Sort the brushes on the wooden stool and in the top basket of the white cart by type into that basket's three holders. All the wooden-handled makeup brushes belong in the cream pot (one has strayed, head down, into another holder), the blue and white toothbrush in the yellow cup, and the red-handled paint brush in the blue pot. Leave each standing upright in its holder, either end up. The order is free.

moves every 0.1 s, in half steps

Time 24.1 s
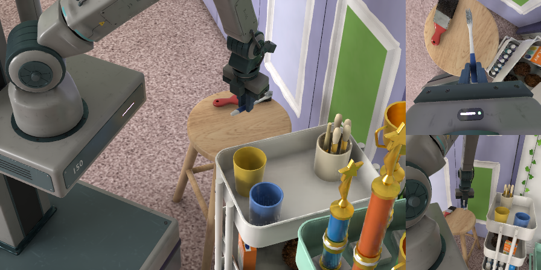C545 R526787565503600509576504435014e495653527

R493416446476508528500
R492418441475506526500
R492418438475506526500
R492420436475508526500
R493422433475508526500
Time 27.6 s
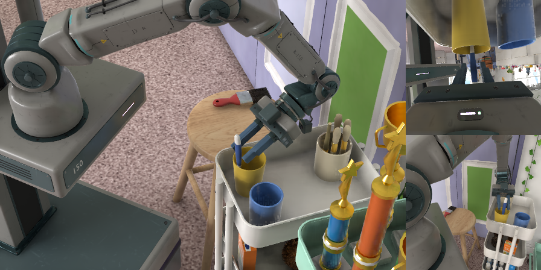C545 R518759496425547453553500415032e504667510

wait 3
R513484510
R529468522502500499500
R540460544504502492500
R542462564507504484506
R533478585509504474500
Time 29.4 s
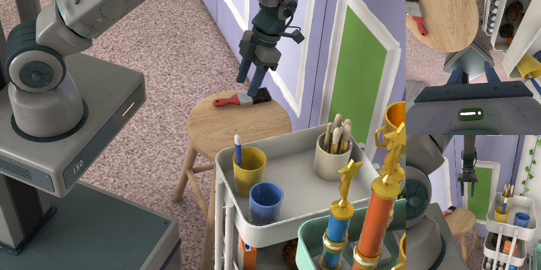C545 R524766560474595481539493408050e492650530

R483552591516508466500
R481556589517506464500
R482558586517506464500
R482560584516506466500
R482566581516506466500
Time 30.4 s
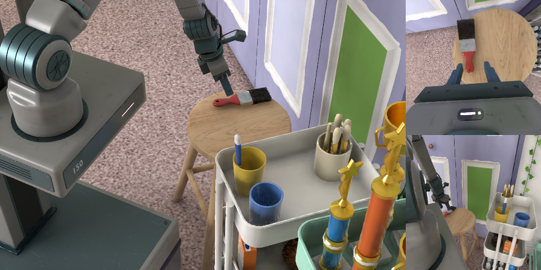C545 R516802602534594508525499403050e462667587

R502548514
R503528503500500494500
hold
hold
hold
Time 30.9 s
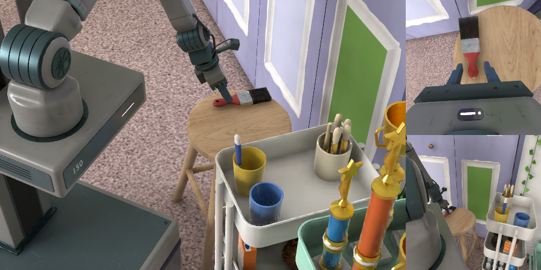C545 R516808604540591510524500403050e455676595

R505520503
R508538509
R506540508
R503530503500498500492
R501518502e498522507
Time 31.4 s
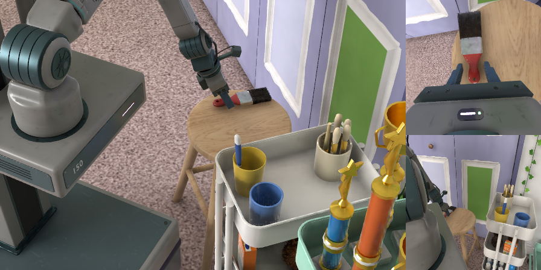C545 R517816605540591510525499403045e457683596

R500510500
hold
hold
R500500500500500500460
R500500500500500500460
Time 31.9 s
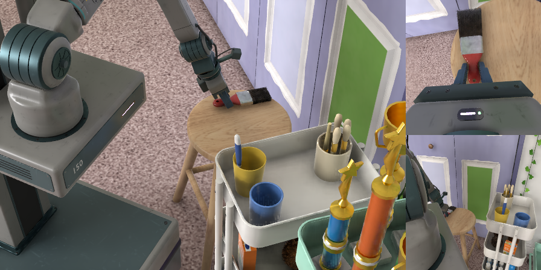C545 R517817605539591510525499403028e456685597

R500500500500500500490
R500500500500500500490
R500500500500500500490
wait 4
R502478499
R502454496498500501500
R500432482494496508500
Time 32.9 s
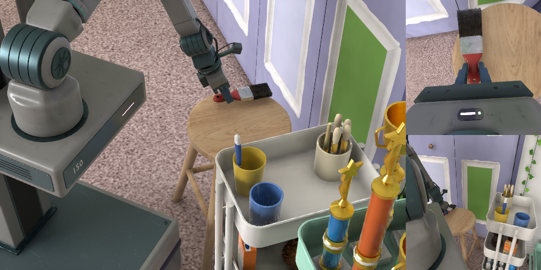C545 R518813605539592509525499403025e457680595

R498420467487490516500
R503412451483488523500
R505410438481488527500
R509412430481486527500
R510416423480486525500
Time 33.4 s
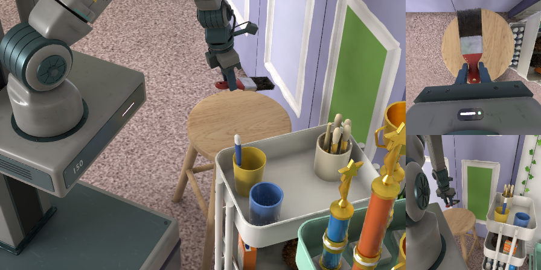C545 R518788588518598496538489408025e478655566

R509420418480486525500
R508422414481488527500
R509426411481488527500
R510428410480486525500
R510430410480486525500
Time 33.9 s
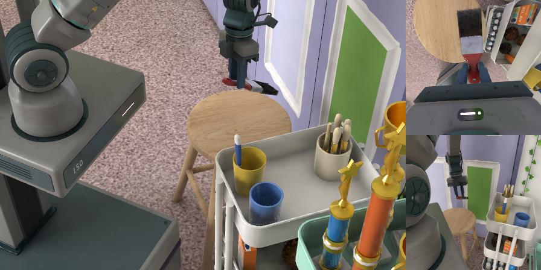C545 R520768565496598479552483416025e484644539

R510432407480488525500
R511434404478488527500
R511436404478486527500
R512436403480486525500
R512438400480486525500
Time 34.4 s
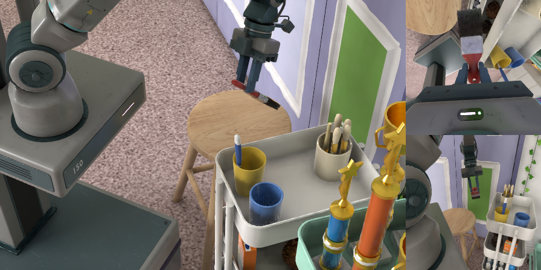C545 R523752542479590461564483425025e484639527

R512440400480486525500
R512442400480488525500
R512446400478488524500
R512450406480488522500
R510460423484490519500
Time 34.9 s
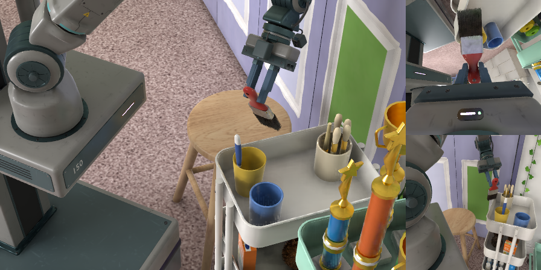C545 R526737515466575443576486436025e484638521

R509472443489492515500
R505486469492496509500
hold
hold
hold
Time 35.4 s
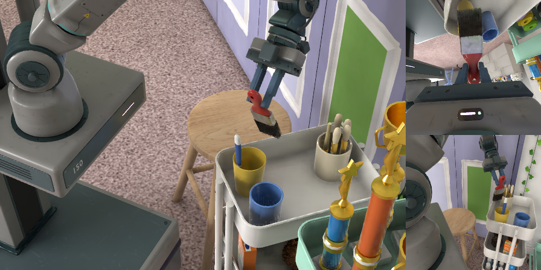C545 R527733508462568438579488440025e485639519

R502490477495496504500
R505480451491494511500
R509472427487492516500
R513472413486490520500
R514478399483488523500
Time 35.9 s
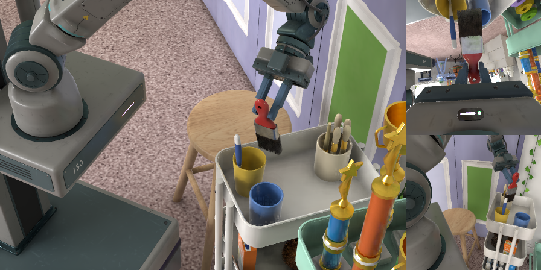C545 R529727491459557429584493446025e486640516

R514496396480486522500
R511534420481488521500
R507572449486490517500
R505596478491492511500e549570495
R500602494
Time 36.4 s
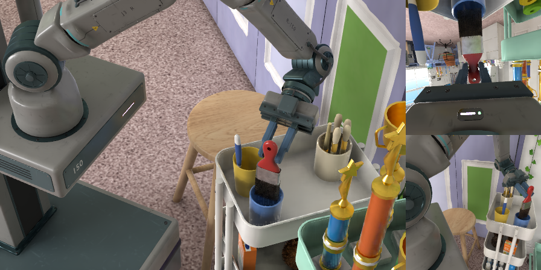C545 R531742475458540419589500454025e496653513

R498592501
R498576501
R498554501
R500538500
R500520500
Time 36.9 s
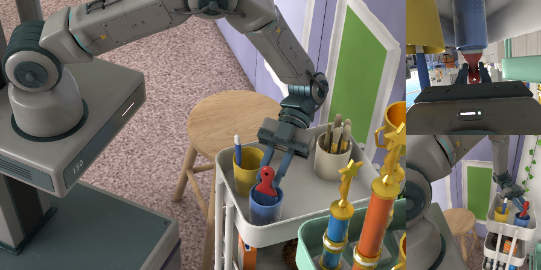C545 R531759475458540419589500454025e503666513

R500510500500500500518
R500504500
hold
hold
hold
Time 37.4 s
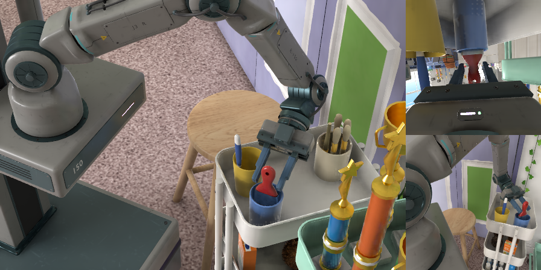C545 R531760475458540419589500454043e504667513

hold
hold
hold
R506488513
R512474527500500500518
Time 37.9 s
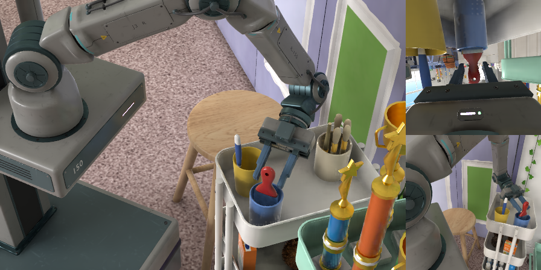C545 R532758477458540419589500454043e503666514

R517456535
R521444537500500500540
R517434533500500500540
R511432522500500500525
R506442510
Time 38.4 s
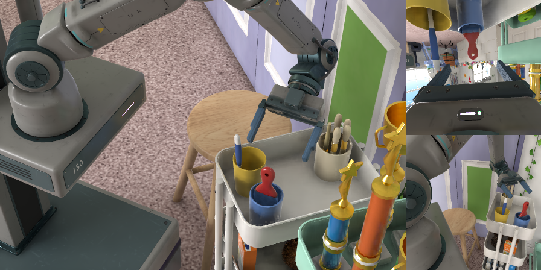C545 R536742485458541419589500454110e500659518

R504456505
R501476502
hold
hold
hold
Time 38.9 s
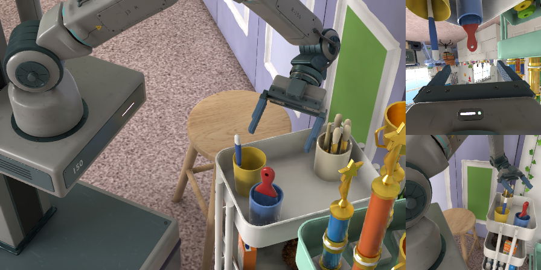C545 R536738485458540419589500454110e498655518

hold
hold
hold
hold
hold
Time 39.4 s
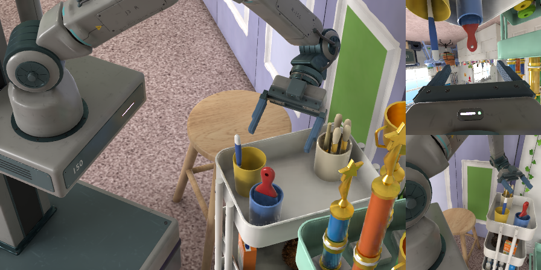C545 R536738485458540419589500454110e498656518

done
